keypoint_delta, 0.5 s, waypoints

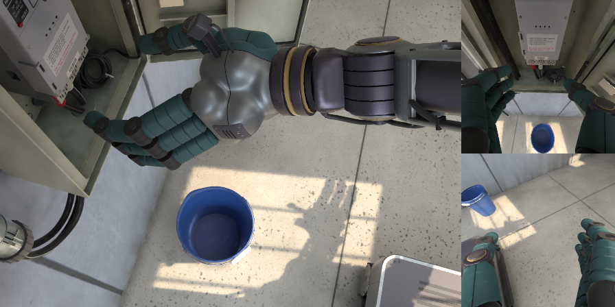R 949 1321 469, -65 58 49, 67 13 73, 202, tips 0 -119 232, 37 116 235, 0 116 235, -37 116 235. L -135 568 340, -87 44 22, 25 0 97, 130, tips 0 81 232, 37 -77 235, 0 -77 235, -37 -77 235. Camera 1822, 1 92 38, 100 -1 0

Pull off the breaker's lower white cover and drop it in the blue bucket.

R500500500500500500500500500 L474508513498494504496494496t500500500i500500500m500500500r500500500
